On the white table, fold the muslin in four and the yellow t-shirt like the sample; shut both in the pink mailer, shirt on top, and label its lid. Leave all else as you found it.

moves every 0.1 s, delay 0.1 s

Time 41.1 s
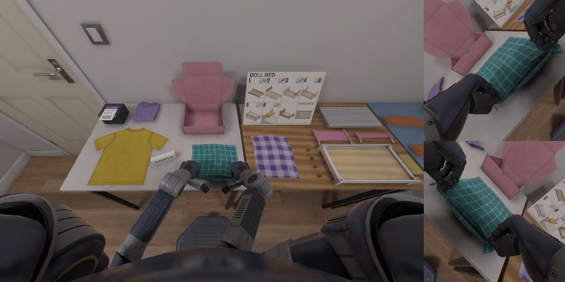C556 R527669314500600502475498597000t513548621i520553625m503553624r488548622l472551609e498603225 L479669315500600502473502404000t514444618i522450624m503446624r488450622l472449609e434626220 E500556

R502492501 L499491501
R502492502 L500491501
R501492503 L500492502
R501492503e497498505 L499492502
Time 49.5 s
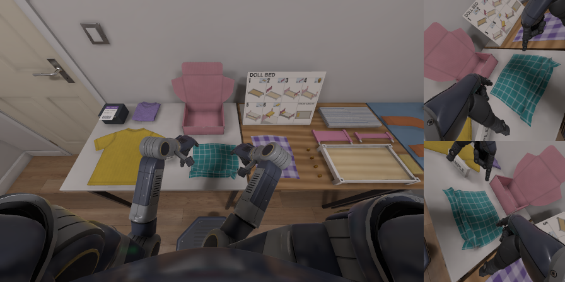C556 R532651322506600498443505582072t515488623i516606624m506543574r490540566l478539560e507616241 L476645330500600500449500414072t515512623i515394624m506456574r490460566l478461560e448631244 E500556

R510512481500492494500e516508480
R513510481500492494500e518508481
R515509483500491493500e520509482
R518507486501490492500e523509483
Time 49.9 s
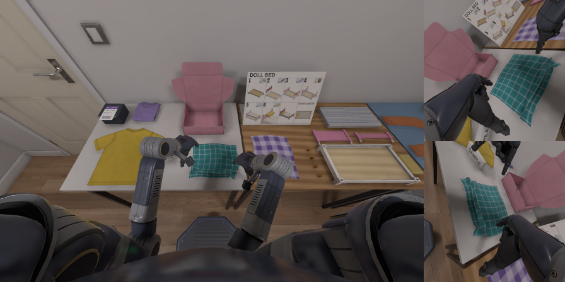C556 R536656314515599499435511575072t515488623i516606624m506543574r490540566l478539560e514619232 L476645330500600500449500414072t515512623i515394624m506456574r490460566l478461560e448631244 E500556

R520504490503490491500e525509485
R521500494504490491500e527509487
R519498496503490492500e529510491
R514498498502491494500e529509494
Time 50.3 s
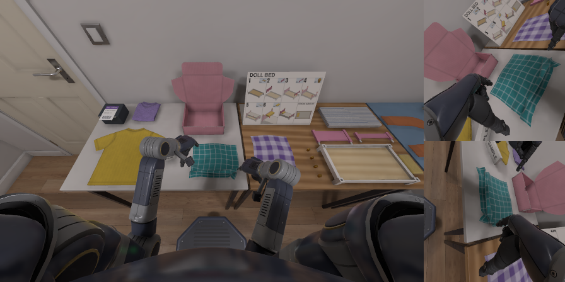C556 R545658310528596506426517565072t515488623i516606624m506543574r490540566l478539560e524623225 L476645330500600500449500414072t515512623i515394624m506456574r490460566l478461560e448631244 E500556

R508500498500492497500e529508497
R501502498497493500500e529508501
R496502498496494503500e528508505
R493500499496494504500e525507508
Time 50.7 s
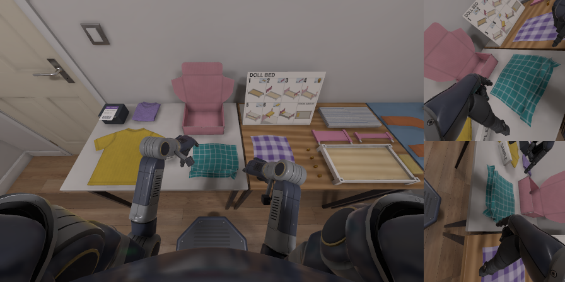C556 R549658310531594510420521556072t515488623i516606624m506543574r490540566l478539560e536626224 L475645330500600500449500414072t515512623i515394624m506456574r490460566l478461560e448631244 E500556

R492498501496494504500e523506511
R490496504496494504500e520505514
R488494505497495505500e517504515
R486492505497495506500e514504516
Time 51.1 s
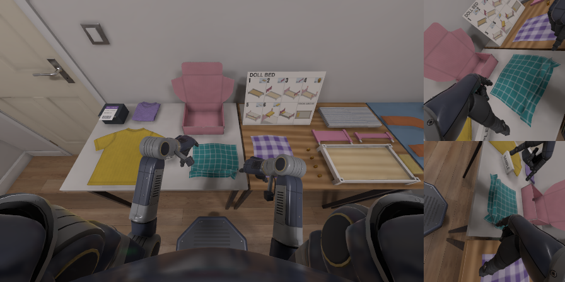C556 R545658310525597506414519547072t515488623i516606624m506543574r490540566l478539560e546629228 L475645330500600500449500414072t515512623i515394624m506456574r490460566l478461560e448631244 E500556

R484491505497495506500e511504517
R483491506498495505500e508503517
R482490505498495506500
R481489504498495506500
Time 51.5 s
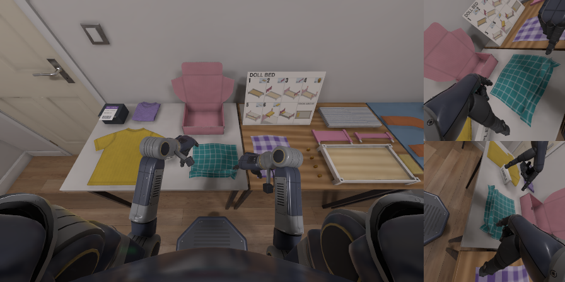C556 R538654313516599504409513539072t515488623i516606624m506543574r490540566l478539560e551630235 L475645330500600500449500414072t515512623i515394624m506456574r490460566l478461560e448631244 E500556

R481489503498496506500
R482490502499496506500
R484491500499496505500
R485491500499496504500e497500510
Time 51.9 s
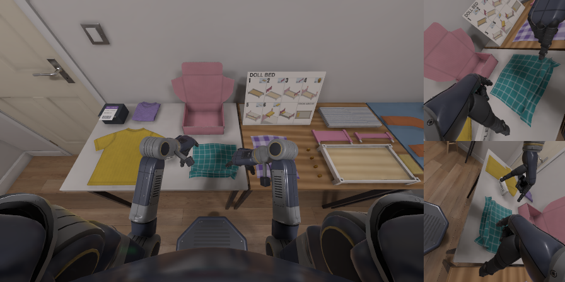C556 R530650315507600502406506533072t515488623i516606624m506543574r490540566l478539560e552631241 L475645330500600500449500414072t515512623i515394624m506456574r490460566l478461560e448631243 E500556

R487493500498497504500
R488494499498497504500
R493495499
R496497499500499501500
